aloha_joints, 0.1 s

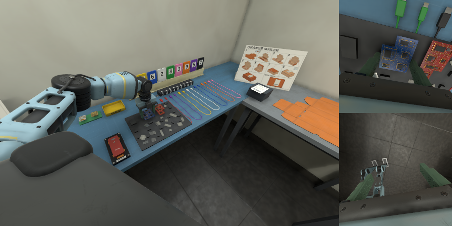R joints 21 117 14 124 120 -86 36, 335 -384 1141, 0 0 -100, 0 -100 0, 110. L joints 103 45 -106 59 97 -70 76, 585 429 845, 0 0 -100, 88 -47 0, 69. Torso joints 458. Base. Head 29 43. Camera 154 40 1380, 64 35 -68, 48 -88 0
[1.803, 0.789, -1.855, 1.037, 1.688, -1.214, 1.322, 0.63, 0.371, 2.044, 0.240, 2.171, 2.100, -1.505, 0.635, 1.00, 0.458, 0.000, 0.000, 0.000, 0.499, 0.751]

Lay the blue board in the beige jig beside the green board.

[1.807, 0.791, -1.854, 1.041, 1.687, -1.218, 1.324, 0.60, 0.371, 2.044, 0.239, 2.171, 2.100, -1.505, 0.634, 1.00, 0.458, 0.000, 0.000, 0.000, 0.499, 0.751]
